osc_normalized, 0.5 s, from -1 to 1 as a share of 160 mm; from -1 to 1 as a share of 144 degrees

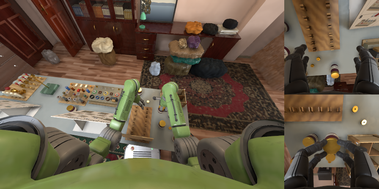R 421 -158 162, 0 0 -100, 99 -10 0, 24, tips 20 -18 145, 18 22 146, -18 21 146, -18 -21 146. L 438 66 167, 0 0 -100, 25 97 0, 126, tips 18 74 147, 18 -74 147, -18 -74 147, -18 74 147. Base. Camera 101 1 870, 52 1 -85, 2 -100 0

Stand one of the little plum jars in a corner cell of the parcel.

[0.257, -0.283, 0.236, 0.000, 0.000, 0.000, 0.85, 0.000, 0.000, 0.000, 0.000, 0.000, 0.000, 0.000, 0.000, 0.000, 0.000, 0.000, 0.000, 0.000, 0.000, 0.000, 0.000, 0.000, 0.000, -1.00, 0.000, 0.000, 0.000, 0.000, 0.000, 0.000, 0.000, 0.000, 0.000, 0.000, 0.000, 0.000, 0.000, 0.000, 0.000]
